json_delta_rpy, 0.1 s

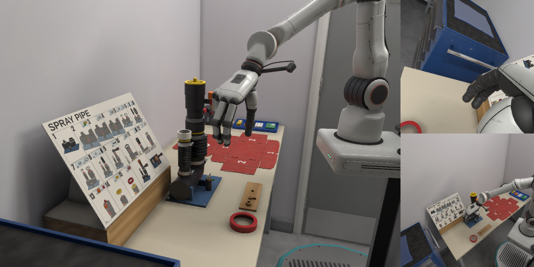R 522 289 281, 2 1 -100, 61 79 2, 97, tips 21 7 176, 34 125 178, 9 125 178, -14 57 94, -30 55 84. Base. Camera 526 1194 586, 11 -94 -32, -99 -12 1

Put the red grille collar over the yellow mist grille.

{"arm": {"position": {"x": -4.9, "y": 7.7, "z": -26.3}, "rotation": {"roll": 0.2, "pitch": -0.4, "yaw": 1.8}}}
